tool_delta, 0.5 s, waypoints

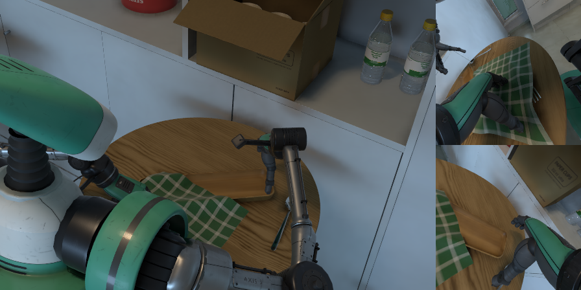R 149 988 1030, -3 100 1, -5 -2 100, 96, tips 15 -24 116, 21 118 117, 4 118 118, -13 119 115, -28 116 94. L -164 1068 914, 1 100 0, -98 1 22, 96, tips 15 12 123, 21 -106 124, 4 -107 125, -13 -107 122, -28 -104 102. Base. Camera 1862, 2 66 75, 100 -3 0

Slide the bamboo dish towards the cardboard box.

R529524491501496490500t500499501i500500500m500499500r500500500l500500500 L500500500t500500500m500500500 B500500500
